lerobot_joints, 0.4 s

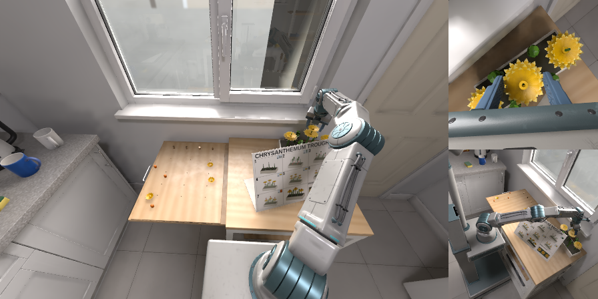R joints 37 60 34 50 -40 60 28, 746 -315 213, 26 -20 -94, -57 -82 2, 60. Torso joints 536. Base. Head 3 46. Camera 4 154 769, 70 3 -72, 5 -100 0
{"j1.pos": 36.6, "j2.pos": 59.6, "j3.pos": 33.9, "j4.pos": 50.2, "j5.pos": -39.7, "j6.pos": 60.0, "j7.pos": 27.7, "grip.pos": 55, "t1.pos": 535.7, "forward.pos": 0.0, "left.pos": 0.0, "turn_left.pos": 0.0, "pan.pos": 2.8, "tilt.pos": 45.7}

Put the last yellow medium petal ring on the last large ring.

{"j1.pos": 36.6, "j2.pos": 60.1, "j3.pos": 33.4, "j4.pos": 51.0, "j5.pos": -39.9, "j6.pos": 58.7, "j7.pos": 28.1, "grip.pos": 46, "t1.pos": 535.8, "forward.pos": 0.0, "left.pos": 0.0, "turn_left.pos": 0.0, "pan.pos": 2.8, "tilt.pos": 45.7}
